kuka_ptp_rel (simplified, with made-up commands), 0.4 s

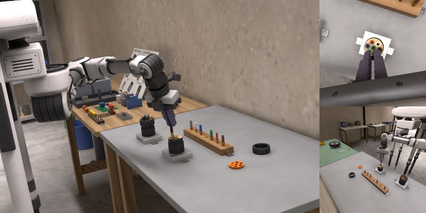R joints -73 94 81 137 -80 -96 81, 624 65 994, 27 19 -94, 59 -81 1, 7. Torso joints 666. Base. Camera 212 -1230 1408, 27 93 -25, 95 -31 -11

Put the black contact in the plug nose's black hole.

PTP_REL {A1 -0.04, A2 -0.69, A3 1.57, A4 0.28, A5 1.59, A6 0.54, A7 -0.24}
GRIP(0.4)
